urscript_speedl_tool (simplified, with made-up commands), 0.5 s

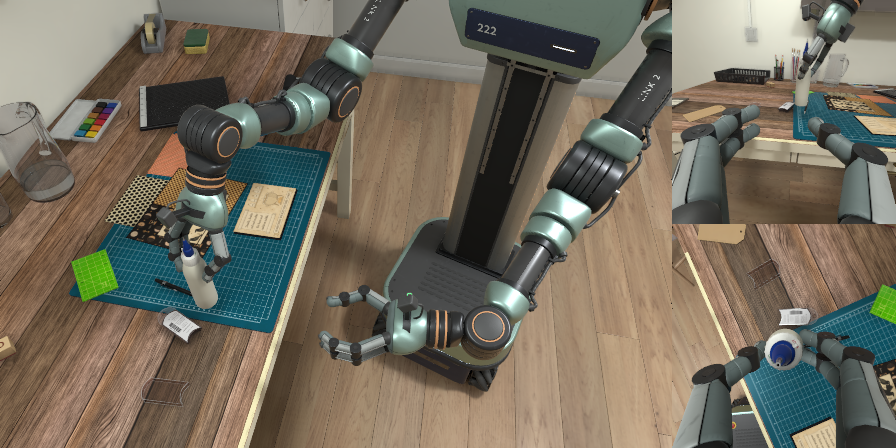R -231 693 518, -21 91 -35, -84 2 55, 32, tips 0 -25 145, 12 24 147, -12 25 146. L -5 716 430, -99 7 13, 13 0 99, 53, tips 0 36 145, 12 -34 146, -12 -35 146. Camera 833, 0 75 66, 100 0 0

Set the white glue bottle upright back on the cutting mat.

right: speedl(in_tool([0.036, 0.215, 0.022, -0.21, 0.02, 0.42]), a=5)
right: rq_move(220)
right: set_thumb([0.000, 0.000, 0.000])
right: set_index([0.000, 0.000, 0.000])
right: set_middle([0.000, 0.000, 0.000])
left: speedl(in_tool([0.000, 0.000, 0.001, 0.00, 0.00, 0.00]), a=5)
left: rq_move(147)
left: set_thumb([0.000, 0.000, 0.000])
left: set_index([0.000, 0.000, 0.000])
left: set_middle([0.000, 0.000, 0.000])
